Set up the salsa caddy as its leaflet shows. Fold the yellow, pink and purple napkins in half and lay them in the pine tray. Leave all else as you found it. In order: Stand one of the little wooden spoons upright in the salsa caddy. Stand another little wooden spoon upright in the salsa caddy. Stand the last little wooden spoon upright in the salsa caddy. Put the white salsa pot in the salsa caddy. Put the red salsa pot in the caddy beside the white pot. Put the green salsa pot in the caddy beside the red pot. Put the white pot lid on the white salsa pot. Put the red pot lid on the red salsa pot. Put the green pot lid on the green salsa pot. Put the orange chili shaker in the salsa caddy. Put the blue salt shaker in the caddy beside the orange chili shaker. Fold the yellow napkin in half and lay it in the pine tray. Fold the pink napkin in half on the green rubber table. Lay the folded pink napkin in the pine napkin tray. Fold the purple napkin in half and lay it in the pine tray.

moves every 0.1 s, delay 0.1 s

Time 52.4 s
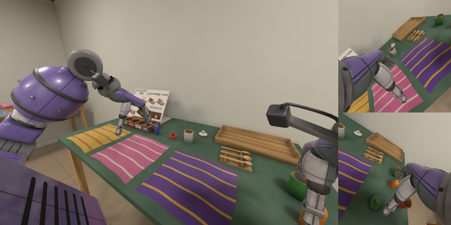C517 R561551288500600500572500570096t515488623i521606624m504606625r487607622e593513213 L468540341500600500428500430096t515512623i521394624m504394625r487393622e399542305 E546516

hold
R500498500 L500498500
R500492500e500498501 L500492500e502497502
R499485499e500494502 L499485499e503491503
R499479499e499487501 L499479499e502484503
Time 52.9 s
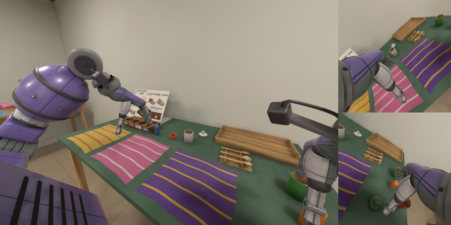C517 R561550288500600500572500570096t515488623i521606624m504606625r487607622e593514214 L469540341500600500428500430096t515512623i521394624m504394625r487393622e400543307 E546516

R500475500e497483500 L500475500e503480503
R500475500e497483500 L500475500500500500500e504480504
R500477500e498483500 L500477500e502481502
R500477500501500499500e498482499 L500478500e501480501
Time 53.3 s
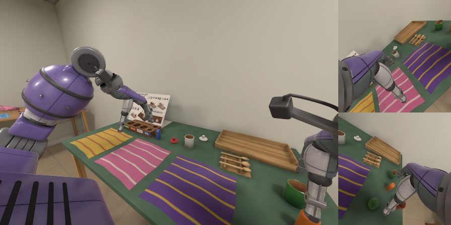C517 R563548289500600500572500570096t515488623i521606624m504606625r487607622e593516216 L470538342500600500428500430096t515512623i521394624m504394625r487393622e403543310 E546516

R500477500e498481499 L500478500e501479501
R500478500500500500500e497480499 L500477500e500478501
R501480501e498482499 L500480500e500480500
R500480500e498482499 L501480500e500480500
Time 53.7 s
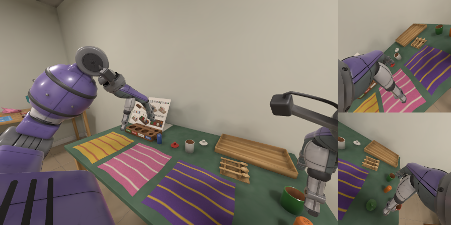C517 R564548291501600501572499570096t515488623i521606624m504606625r487607622e594517217 L472538344500600500428500430096t515512623i521394624m504394625r487393622e405543312 E546516

R500478500e498480499 L501477500e500478500
R500479500e498481499 L500478500e500479500
R500481500e498482499 L500480500e500480499
R501485500e499484498 L500485501e499483499
